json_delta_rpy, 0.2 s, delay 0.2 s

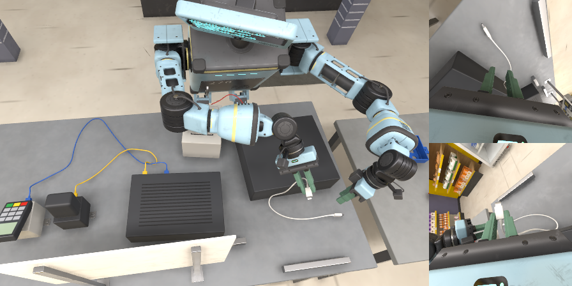R 639 136 244, 69 36 -63, -10 -81 -58, 16. L 648 285 152, 6 -35 -93, 64 -70 31, 25. Base. Camera 914 -218 1012, -51 11 -85, 12 99 5

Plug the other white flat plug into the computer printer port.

{"right": {"grip": 0.00}, "left": {"position": {"x": 6.4, "y": 11.1, "z": -32.2}, "rotation": {"roll": 4.7, "pitch": -0.8, "yaw": 9.0}}}
